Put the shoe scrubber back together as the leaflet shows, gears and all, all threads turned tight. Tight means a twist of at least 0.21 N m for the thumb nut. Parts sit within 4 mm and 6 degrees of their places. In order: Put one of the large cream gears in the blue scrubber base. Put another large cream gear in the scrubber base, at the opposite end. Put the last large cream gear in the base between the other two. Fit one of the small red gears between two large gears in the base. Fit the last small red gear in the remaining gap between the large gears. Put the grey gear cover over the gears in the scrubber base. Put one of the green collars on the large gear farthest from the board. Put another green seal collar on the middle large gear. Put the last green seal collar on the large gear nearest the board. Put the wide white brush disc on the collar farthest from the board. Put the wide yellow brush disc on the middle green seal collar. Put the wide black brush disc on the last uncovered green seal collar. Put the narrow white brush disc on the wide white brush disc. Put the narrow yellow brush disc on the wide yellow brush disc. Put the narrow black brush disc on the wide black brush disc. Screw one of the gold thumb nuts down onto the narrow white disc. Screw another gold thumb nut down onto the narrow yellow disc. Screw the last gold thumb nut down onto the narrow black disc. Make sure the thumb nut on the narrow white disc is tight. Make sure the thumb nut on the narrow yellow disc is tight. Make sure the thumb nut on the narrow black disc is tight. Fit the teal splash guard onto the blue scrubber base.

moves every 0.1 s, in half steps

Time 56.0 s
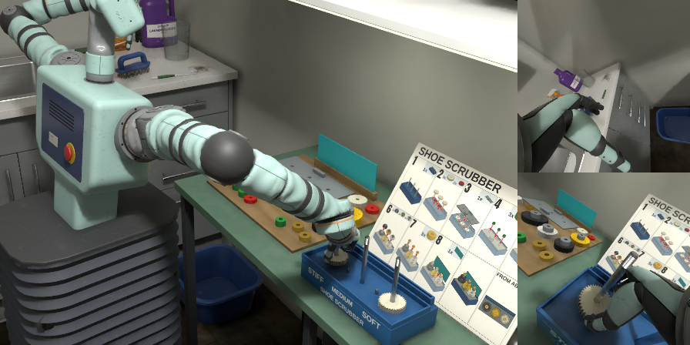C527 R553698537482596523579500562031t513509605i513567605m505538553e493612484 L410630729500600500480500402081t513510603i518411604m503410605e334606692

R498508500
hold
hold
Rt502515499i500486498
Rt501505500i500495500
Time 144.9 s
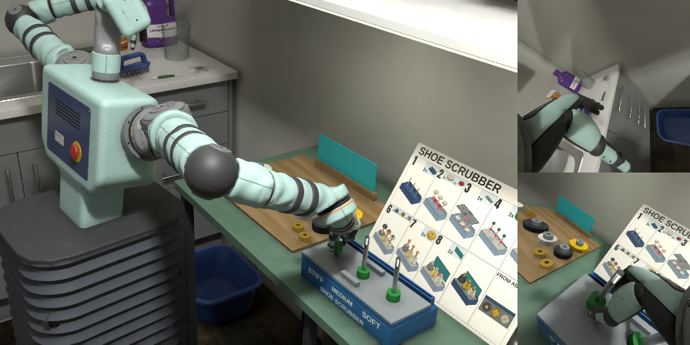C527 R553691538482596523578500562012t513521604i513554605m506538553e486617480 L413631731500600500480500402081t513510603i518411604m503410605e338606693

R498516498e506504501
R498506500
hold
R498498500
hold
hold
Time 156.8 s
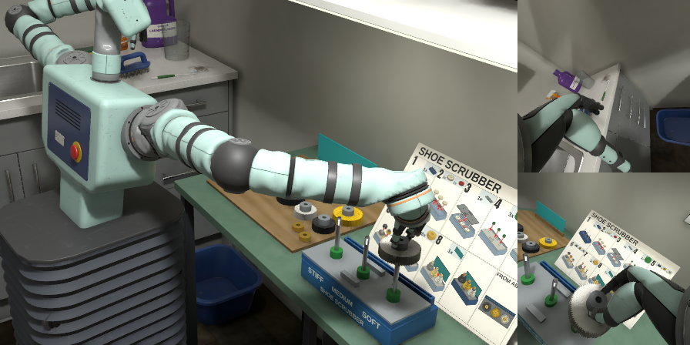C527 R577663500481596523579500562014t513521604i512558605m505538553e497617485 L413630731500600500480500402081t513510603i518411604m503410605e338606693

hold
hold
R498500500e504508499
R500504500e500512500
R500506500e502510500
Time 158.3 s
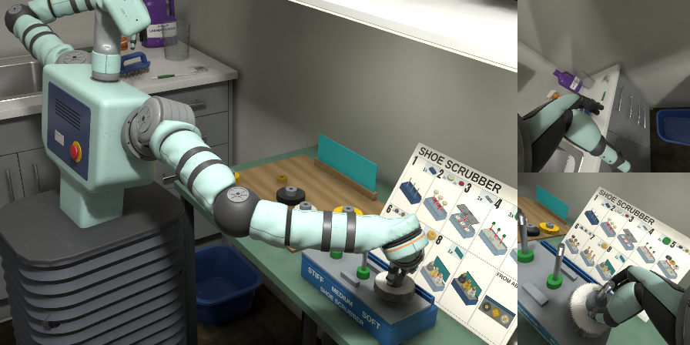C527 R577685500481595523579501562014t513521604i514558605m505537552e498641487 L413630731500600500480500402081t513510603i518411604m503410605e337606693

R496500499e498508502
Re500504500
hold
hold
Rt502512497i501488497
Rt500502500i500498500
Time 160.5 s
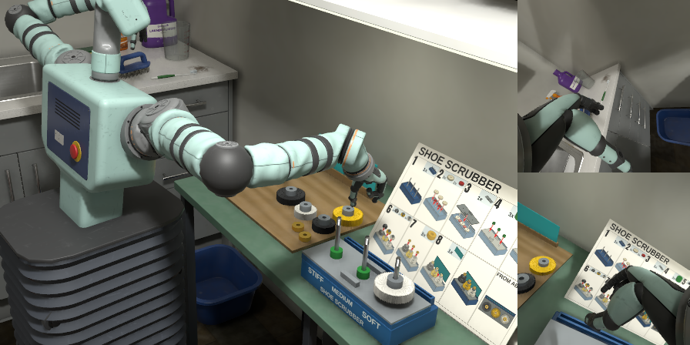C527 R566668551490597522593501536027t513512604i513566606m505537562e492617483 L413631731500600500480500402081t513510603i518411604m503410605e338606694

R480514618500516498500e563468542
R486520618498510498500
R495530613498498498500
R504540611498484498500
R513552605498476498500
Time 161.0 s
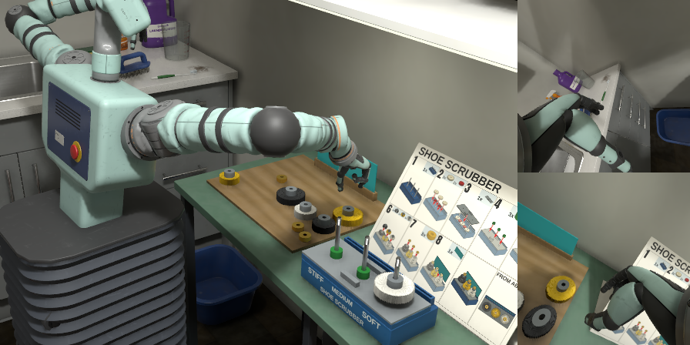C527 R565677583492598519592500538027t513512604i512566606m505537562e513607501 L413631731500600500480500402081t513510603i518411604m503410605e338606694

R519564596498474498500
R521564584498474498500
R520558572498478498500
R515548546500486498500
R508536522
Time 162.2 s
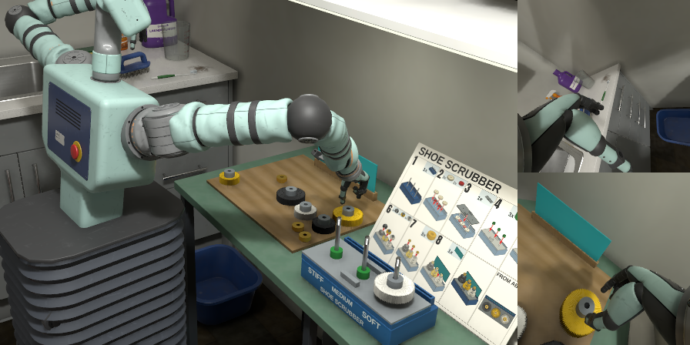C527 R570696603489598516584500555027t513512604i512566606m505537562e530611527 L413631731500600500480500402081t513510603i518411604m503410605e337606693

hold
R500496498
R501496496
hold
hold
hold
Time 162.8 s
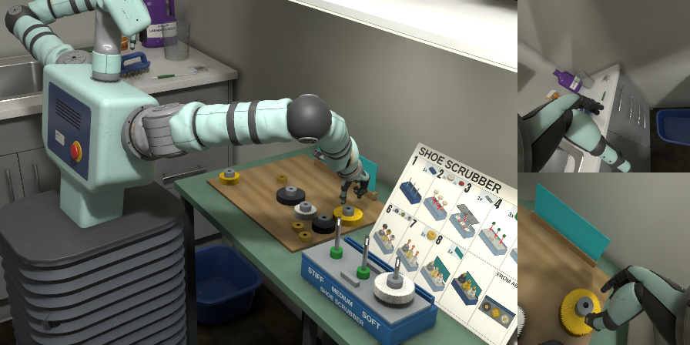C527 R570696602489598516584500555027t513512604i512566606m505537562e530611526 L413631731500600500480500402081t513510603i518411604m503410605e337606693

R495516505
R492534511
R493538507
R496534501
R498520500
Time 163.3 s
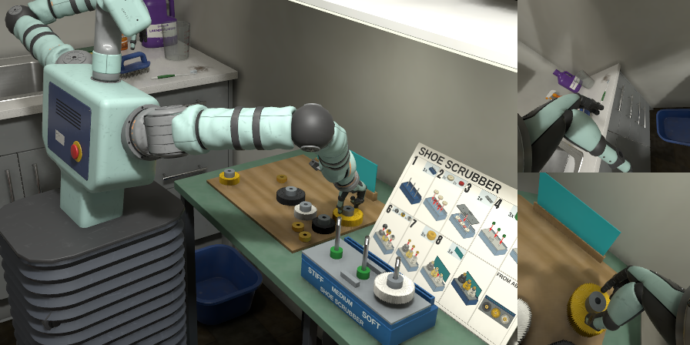C527 R569705604489598516584500555027t513512604i512566606m505537562e532617529 L413631731500600500480500402081t513510603i518411604m503410605e337606694

R498506498
hold
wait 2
Rt500503500i500497500
Rt500505500i500495500
Rt500505500i500494500
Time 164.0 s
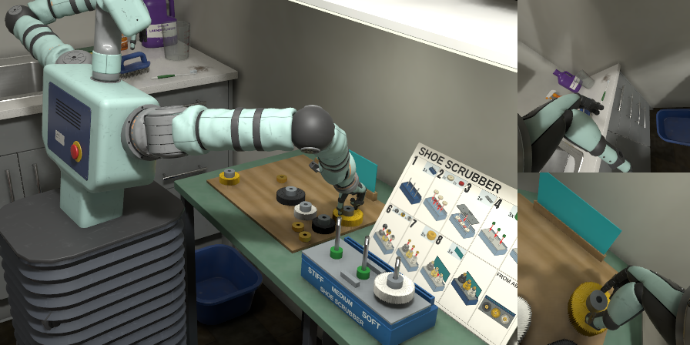C527 R569705604489598516584500555024t513514604i513564606m505537562e532618529 L413631731500600500480500402081t513510603i518411604m503410605e337606693

Rt500504500i500494500
Rt500504500i500493500
Rt500504500i500493500
Rt499500500i500497499
Rt500507499i501492498m500500499
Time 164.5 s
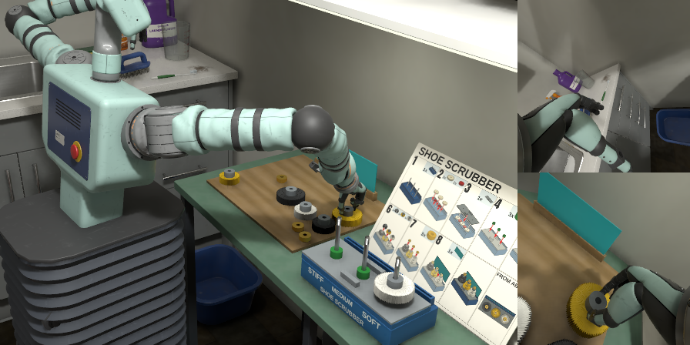C527 R569705604489598516584500555018t513517605i512558606m505537562e532618529 L413631731500600500480500402081t513510603i518411604m503410605e337606693

Rt501514497i502486496m500500497
R498494500t502520495i503482494
R498476500m500500497
R498452498t502519495i503481494m500500497
R497424487t501513497i501488497
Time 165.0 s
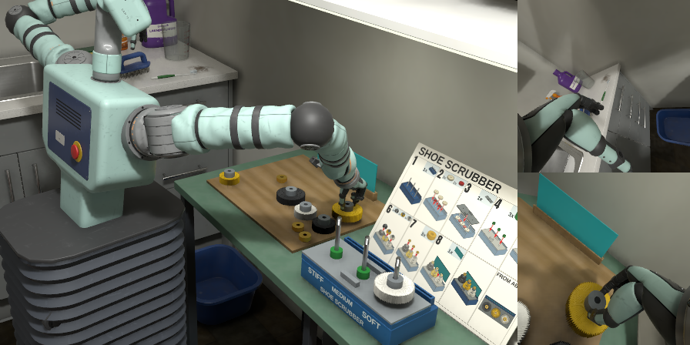C527 R569700604489598516584500555015t513519604i513556605m505537558e531614528 L413631731500600500480500402081t513510603i518411604m503410605e337606693

R491402474t501510498i501491498m500500497
R484402450498498500500t501512498i501489497
R478412426498496500500t501514497i502486496m500500498
R476426409500496500500t501516496i502484495m500500498
R474438401500496502500t502518495i503482494m500500498
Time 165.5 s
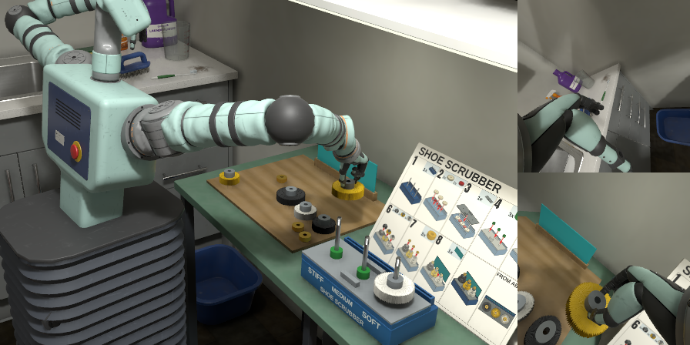C527 R565676588491598516583499556015t513519604i513556605m505537555e518606507 L413631731500600500480500402081t513510603i518411604m503410605e337606693

R474444397500496502500t502520494i503481493
R475444395500496502500t502521494i503480493m500501498
R480448392500496502500e419546428
R484454390500496502500t502520494e422548441
R490460388e431542457
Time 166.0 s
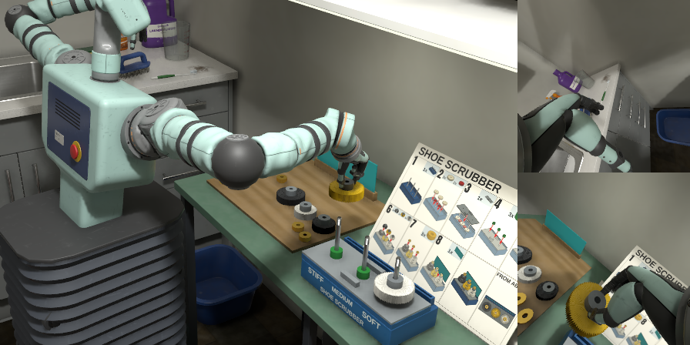C527 R559663559490598516581499559015t513519604i512556605m505538552e495616484 L413630731500600500480500402081t513510603i518411604m503410605e337606694

R500468384498496502500e437536467
R510480382e452528478
R518490383e468522487
R521498390500498500500e479520492
R520504404498496500500e489512496
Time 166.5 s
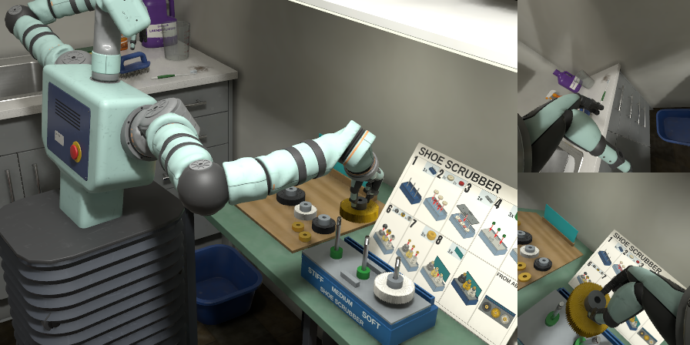C527 R562658528489598516579499561015t513520604i512556605m505538552e483625479 L413631731500600500480500402081t513510603i518411604m503410605e338606694

R511514435e500506500
R505522464
R501516486
R499502496
Rt500514497i502486496
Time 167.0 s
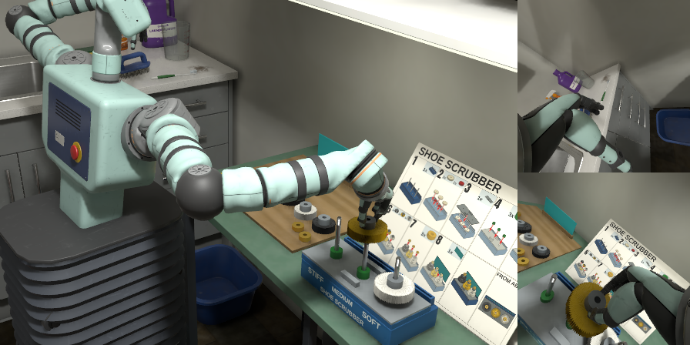C527 R565663519489598515579500562015t513520604i512556605m505538552e482626478 L414631731500600500480500402081t513510603i518411604m503410605e338607694

Rt500509498i502491498
R498496500
hold
R498496502
hold
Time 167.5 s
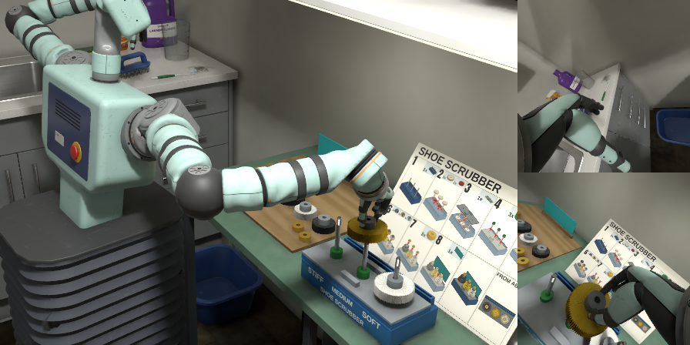C527 R565663519489598515579500562016t513519604i513557606m505538552e482626478 L413630731500600500480500402081t513510603i518411604m503410605e338607694

R498496502
hold
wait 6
R500500498
R503502496
R500502498
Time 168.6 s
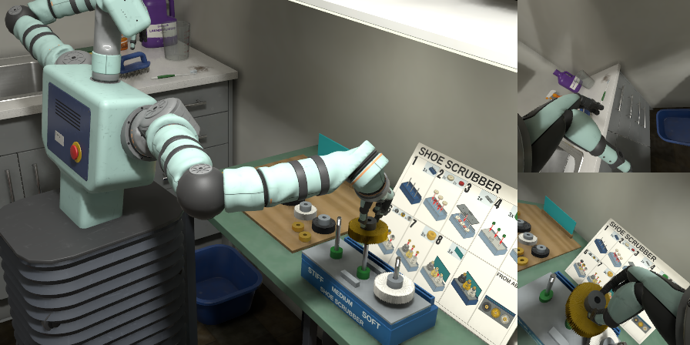C527 R565663519489598515579500562016t513519604i513557606m505538552e483626479 L413630731500600500480500402081t513510603i518411604m503410605e338607694

R498502500
R498504500
R498508500
R498522500
R498540500e500492500
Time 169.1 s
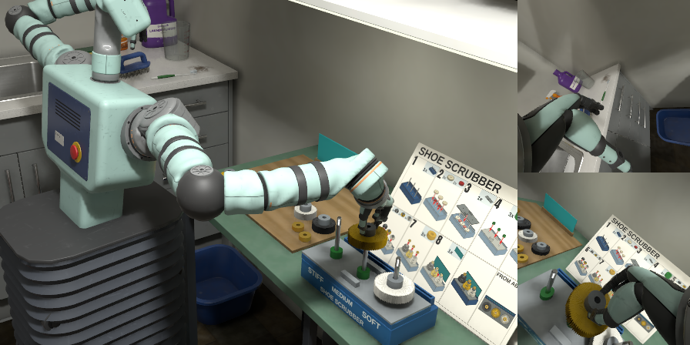C527 R565668519489598515579500562016t513519604i513557606m505538552e483627479 L413630731500600500480500402081t513510603i518411604m503410605e338607694

R498562498e504478501
R498574498t502512498i501488497e513476505
R498562498t502514497i501486496e511488504
R498542500t503516496i502485495e508504502
R498522500t502518495i503483494
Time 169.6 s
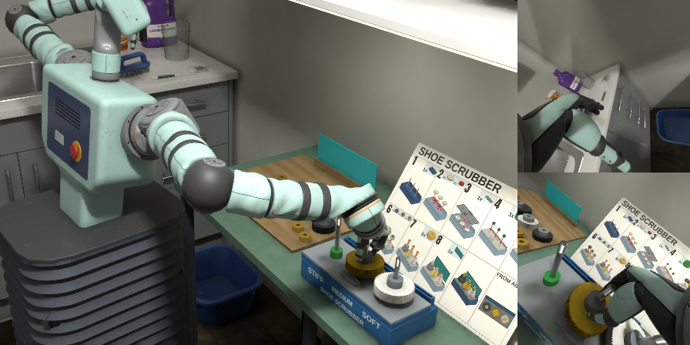C527 R566684519488598515579500562015t514519604i513556605m505538552e485623479 L414630731500600500480500402081t513510603i518411604m503410605e338606694

R496508499t501520494i503481494
R496502499t501518495i503484495
R498498500t500511497i501490497
Rt500509498i501491498
hold
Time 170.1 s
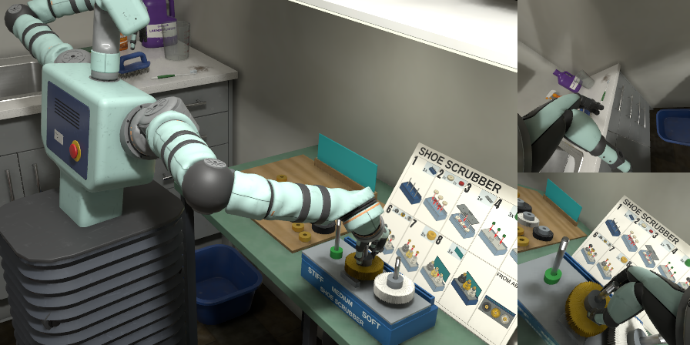C527 R565685519489598515579500562016t514519604i512556605m505538552e485624479 L413631731500600500480500402081t513510603i518411604m503410605e338606694

Rt500507499i501493499
Rt500502500i501497500
Rt500499500i501500500
Rt500499500i500501500
Rt500498500i500502500
Rt500498500i500502500
R498492500t500495500i500507500m500500502
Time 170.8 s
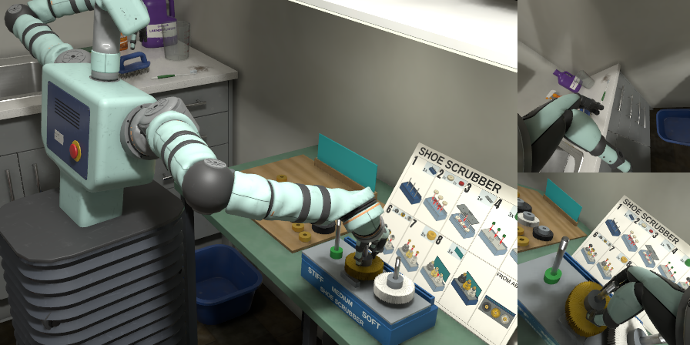C527 R565685519489598515579500562019t514517604i513559606m505538552e485624479 L413630731500600500480500402081t513510603i518411604m503410605e337606694

R498472500t500495500i500508500m500499505
R495448503t499496500
R488422518m500500505
R478408538502500502500m500500505
R459436569m500500505e482488496
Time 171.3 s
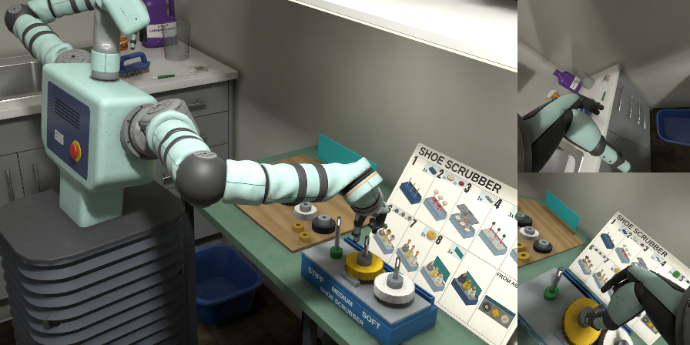C527 R563670523488598515579500562027t513512604i513567606m505537559e482619479 L413630731500600500480500402081t513510603i518411604m503410605e337606694

R445472599504498503500
R440492612
R438498614504498503500
R442504615505496503500e528482512
R447510618e547482520
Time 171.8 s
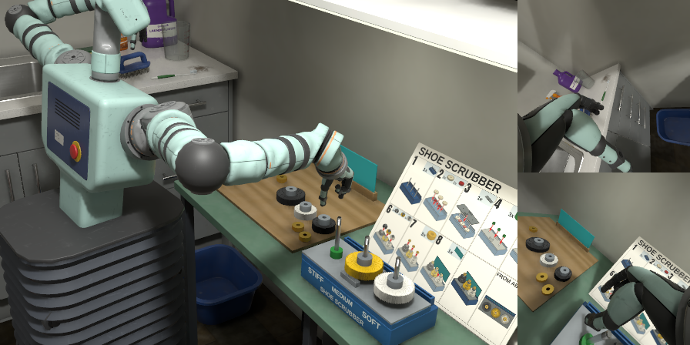C527 R549667549487598516578500562028t513511604i513567606m505537562e484614480 L413631731500600500480500402081t513510603i518411604m503410605e338606694

R455518619504498503500e569478533
R461524621505498503500e586480546
R467530620505498503500e597482563
R473534619504498503500e606482581
R479540620504498503500e608490600
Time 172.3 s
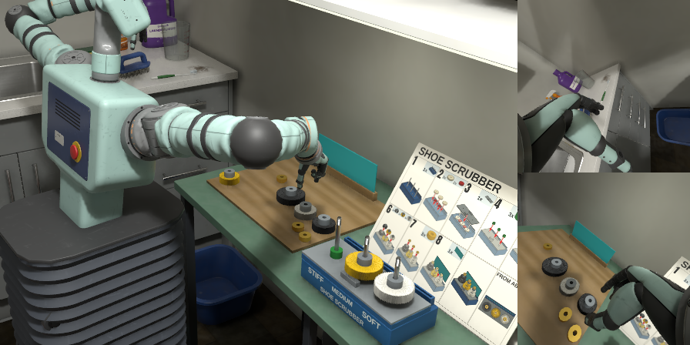C527 R538675586483597518577501564028t513511604i513567606m505537562e508609495 L413631731500600500480500402081t513510603i518411604m503410605e338606694

R484542619506498501500e601498615
R486544618e589508621
R488544616504498501500e576522626
R489544612504498501500e560530623
R490544598504500501500
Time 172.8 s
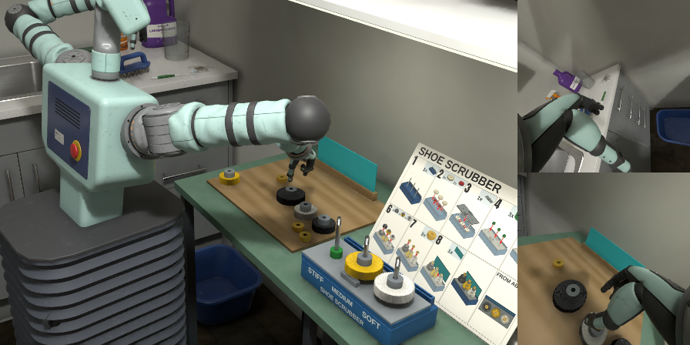C527 R535687615481596520576501565028t513511604i513567606m505537562e531612528 L413630731500600500480500402081t513510603i518411604m503410605e337606693

R493540566504500501500
R495534536
R498522512
R500508500
R500502498
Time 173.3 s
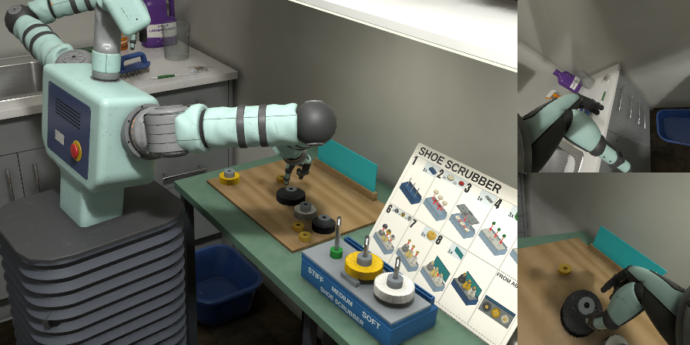C527 R534696628480596522575501566028t513511604i513567606m505537562e535618539 L413631731500600500480500402081t513510603i518411604m503410605e337606693

hold
hold
hold
hold
hold
R501496496
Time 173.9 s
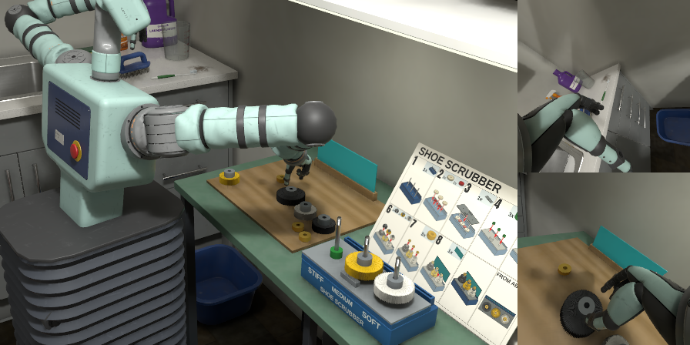C527 R534696629480596522575500566028t513511604i513567606m505537562e535619539 L413631731500600500480500402081t513510603i518411604m503410605e337606693

hold
R499498496
hold
hold
hold
R493514507
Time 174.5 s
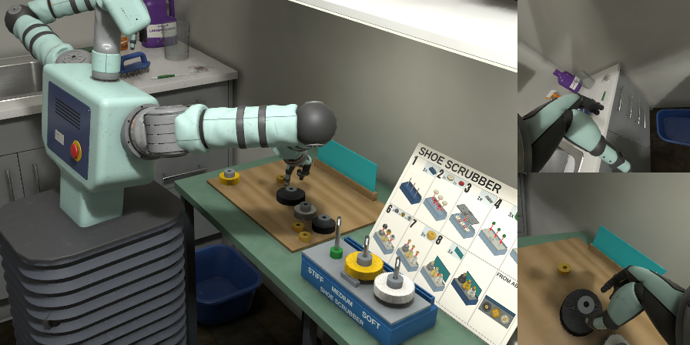C527 R534696628480596522575500566028t513511604i513567606m505537562e535619538 L413631731500600500480500402081t513510603i518411604m503410605e337606693

R487530514
R490536510500500498500
R495532503
R498520500
R498508498
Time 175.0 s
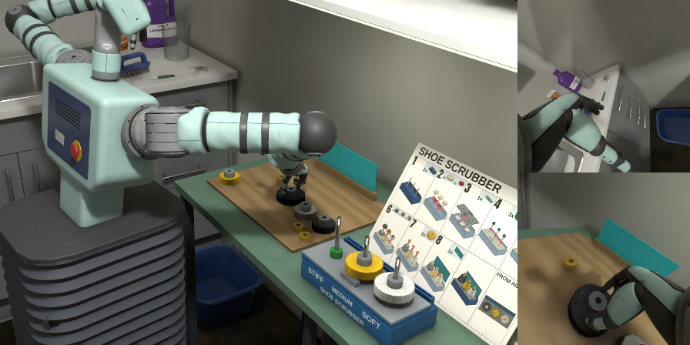C527 R532705631481596522576500565028t513511604i513567606m505537562e536626542 L413631731500600500480500402081t513510603i518411604m503410605e337606693

R498500498
hold
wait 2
Rt500505500i500494500
hold
Rt500505500i500494500
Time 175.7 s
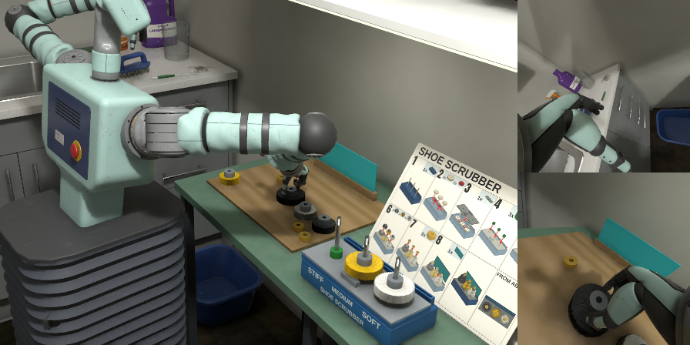C527 R532705631481596522576500566023t513514605i513563606m505537562e536626542 L413631731500600500480500402081t513510603i518411604m503410605e337606693

Rt500504500i500493500
Rt500504500i500493500
Rt500504500i500493499
Rt499500500i500497499
Rt500508498i501490497m500500499
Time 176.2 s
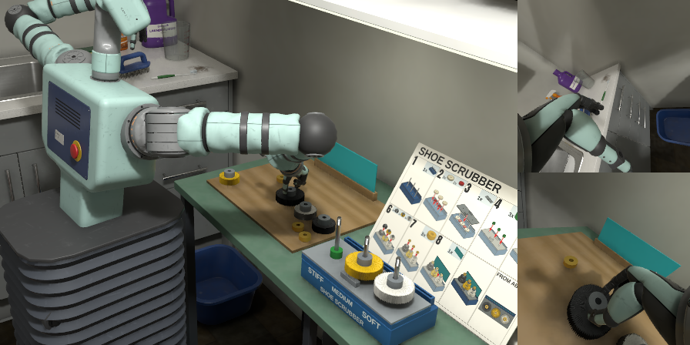C527 R532705631481596522576500566017t513517605i512557606m505537562e536626542 L413631731500600500480500402081t513510603i518411604m503410605e337606693

Rt501516496i502484495m500500497
R498494498t502522494i503479493
R499474496m500500497e498478498
R500452490m500500497e496460491
R506428471
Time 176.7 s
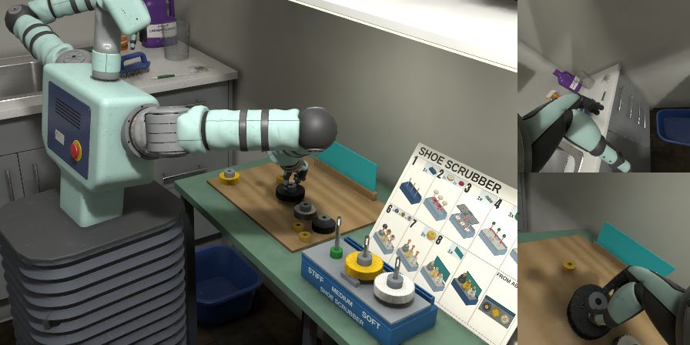C527 R532702630481596522575499566015t513518604i512555605m506537559e535622541 L413631731500600500480500402081t513510603i518411604m503410605e337606693

R511414447m500500497
R516418422500502500500
R520432402
R522440392500502502500m500500498
R523446390
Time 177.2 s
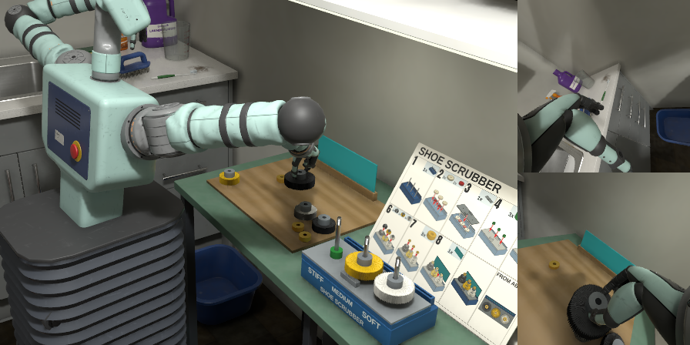C527 R537680608482596523577499564015t513518604i512555605m506537555e524608515 L413631731500600500480500402081t513510603i518411604m503410605e337606693

R522446392
R523446390498502500500m500501498
R523448390
R523448390500502502500e411526425
R523452388e415530437
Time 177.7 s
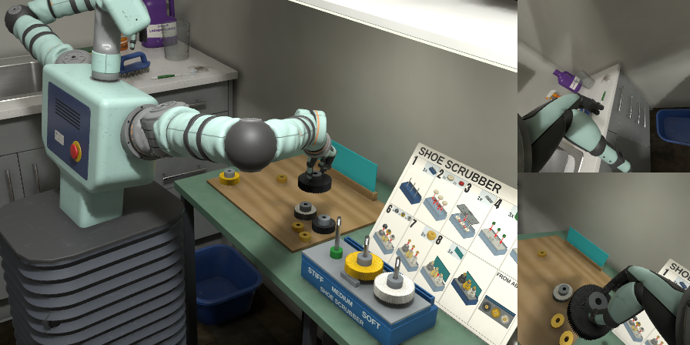C527 R544666578482596523578499563015t513519604i512555605m506538553e500610489 L413631731500600500480500402081t513510603i518411604m503410605e337606694

R523456386e422528451
R524462382498502500500e430526463
R524470382e440526473
R523486390e451524480
R520500402e466520487
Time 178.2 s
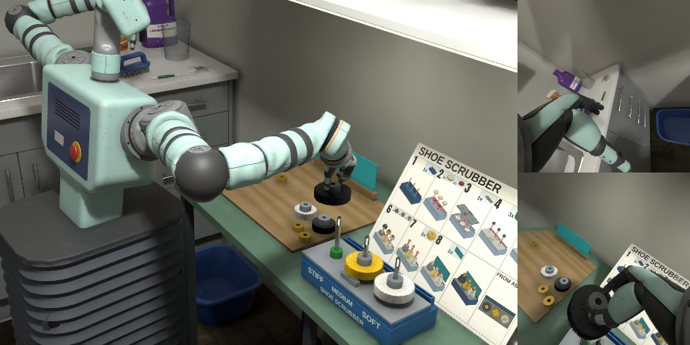C527 R550659547483596524578499562015t513519604i512555605m506538553e481618479 L413631731500600500480500402081t513510603i518411604m503410605e338606694

R514514431e479516492
R506524462
R501516484
hold
hold
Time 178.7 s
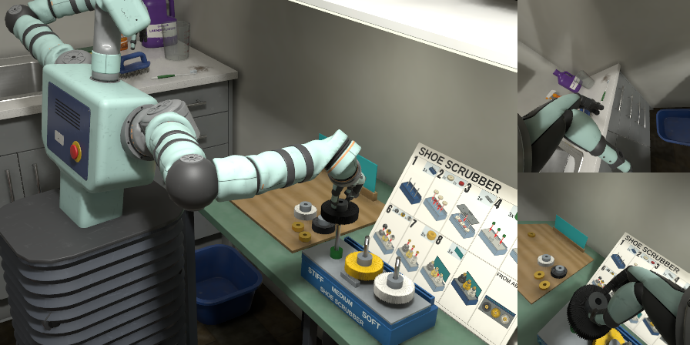C527 R553663537482596523578500562015t513519604i512555605m506538553e479621478 L413631731500600500480500402081t513510603i518411604m503410605e338606694

hold
R498496500500502500500
hold
hold
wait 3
R498498502
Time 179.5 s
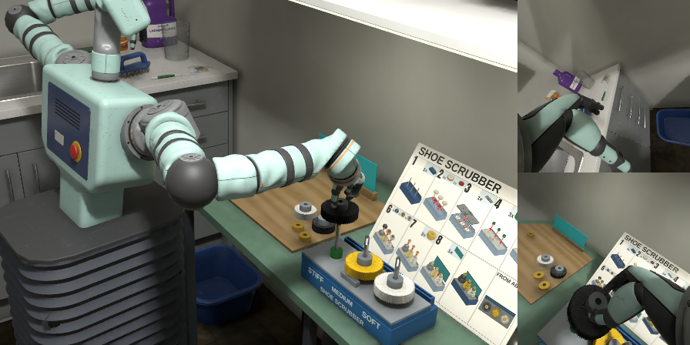C527 R553663537482596523579500561015t513519604i512555605m506538553e479621478 L413630731500600500480500402081t513510603i518411604m503410605e338606694

R499500504
R500502502
R500504500
R498504500
R498508500
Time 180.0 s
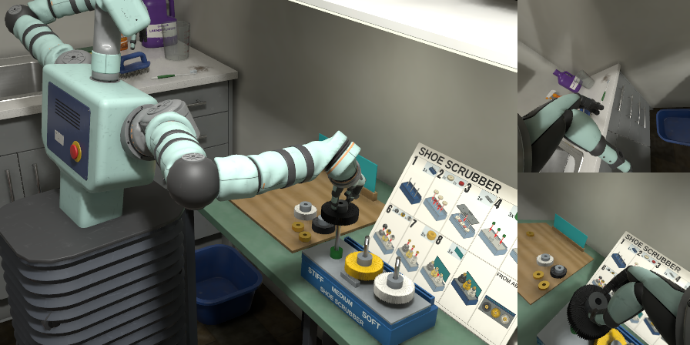C527 R553664538482596523579500561015t513519604i512555605m506538553e479621478 L413630731500600500480500402081t513510603i518411604m503410605e338606694

R498524500
R498542500
R498562500e509482504
R498574498e522466511
R498562498e522476511
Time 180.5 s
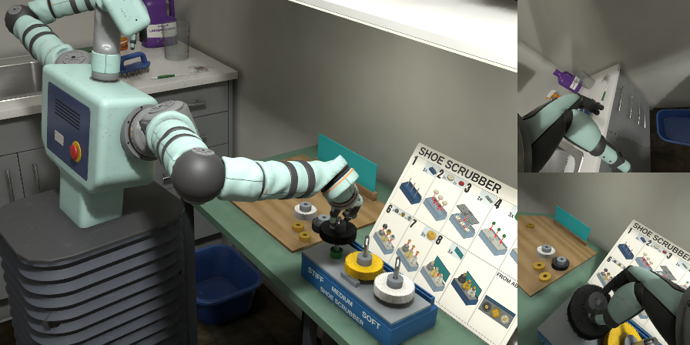C527 R553679538482596523579500561015t512519604i512555605m506538553e482617479 L413631731500600500480500402081t513510603i518411604m503410605e338606694

R496542499e513494505
R496522499e508500502
R498506498
R498500498
hold
